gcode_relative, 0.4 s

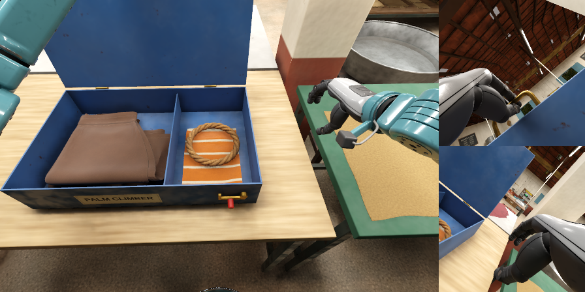R 498 -220 212, 36 13 -92, 93 8 37, 60, tips 15 9 124, 21 84 125, 4 84 125. L 798 203 492, 91 2 -41, -41 -2 -91, 0, tips 14 -44 122, 21 -50 125, 3 -46 122. Base. Head 0 52. Camera 147 0 548, 61 0 -79, 0 -100 0

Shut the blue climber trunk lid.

T1 G91 G1 X0.0 Y0.0 Z0.0 A0.0 B0.0 C0.0 S60.3
T2 G91 G1 X-33.8 Y-0.8 Z3.7 A0.3 B0.9 C0.0 S0.0
T2 M100 (thumb) 0.3 -1.0 0.1
T2 M100 (index) -0.1 1.2 -0.9
